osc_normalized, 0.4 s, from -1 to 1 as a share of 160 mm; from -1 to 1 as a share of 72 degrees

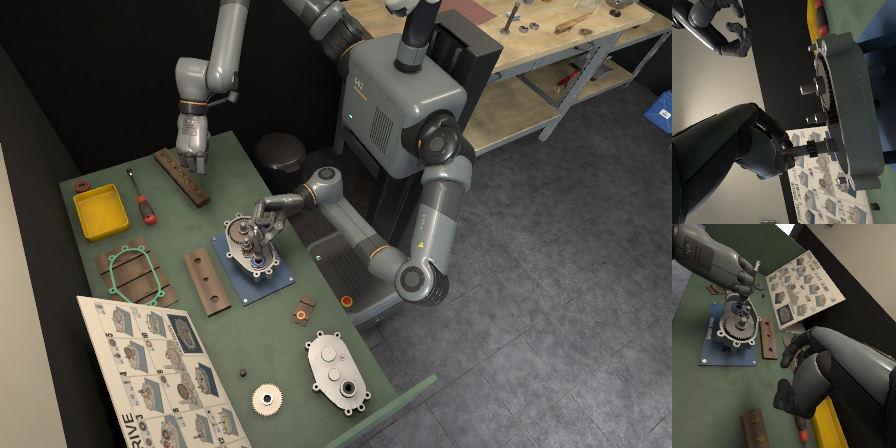R 535 -135 1014, 1 0 -100, 58 81 0, 7, tips 17 30 108, 25 63 109, 6 44 75, -13 40 66. L 500 112 989, 73 61 -30, -68 67 -30, 0, tips 17 -35 123, 25 -58 125, 6 -45 64, -14 -43 57. Base. Camera 683 600 1807, -37 -44 -82, -85 52 10

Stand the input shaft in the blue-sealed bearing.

[0.000, 0.000, 0.000, 0.000, 0.000, 0.000, 0.86, 0.000, 0.000, 0.000, 0.000, 0.000, 0.000, 0.000, 0.000, 0.000, 0.000, 0.000, 0.000, 0.010, -0.002, -0.063, 0.000, 0.000, 0.000, 1.00, 0.000, 0.000, 0.000, 0.000, 0.000, 0.000, 0.000, 0.000, 0.000, 0.000, 0.000, 0.000, 0.000, 0.000, 0.000]
